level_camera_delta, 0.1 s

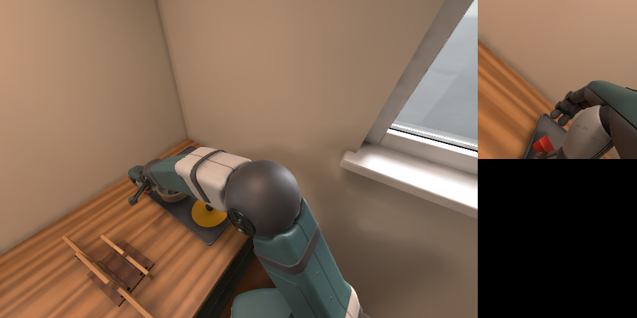R -359 523 425, -20 97 16, -76 -26 59, 50, tips 15 14 124, 24 79 125, 6 79 125. Base. Head 4 42. Camera 614, 0 67 74, 100 0 0

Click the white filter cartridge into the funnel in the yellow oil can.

R490500512501500501500t500500500i500500500m500500500 B500500500
